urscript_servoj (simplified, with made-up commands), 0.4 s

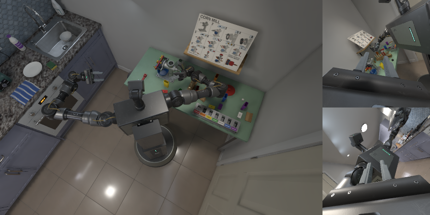R joints -26 79 8 128 11 76 -49, 270 -293 327, -31 89 33, 62 45 -65, 24. L joints 118 70 -119 115 22 64 -121, 394 223 431, -32 -95 0, -64 21 -74, 41. Torso joints 747. Base. Camera -421 -53 1489, 38 -7 -92, -29 -96 -5
right: servoj([-0.4559, 1.3816, 0.1421, 2.2386, 0.1888, 1.3349, -0.8588])
right: rq_move(200)
left: servoj([2.0624, 1.2178, -2.0849, 2.0051, 0.3840, 1.1237, -2.1052])
left: rq_move(159)
set_torso([0.747])
set_base([0.000, 0.000, 0.0000])

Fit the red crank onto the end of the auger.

right: servoj([0.1475, 1.2561, -0.2300, 2.2508, -0.0843, 1.2160, -0.6045])
left: servoj([2.0603, 1.2174, -2.0851, 2.0031, 0.3858, 1.1255, -2.1053])
set_base([0.000, 0.000, 0.0002])
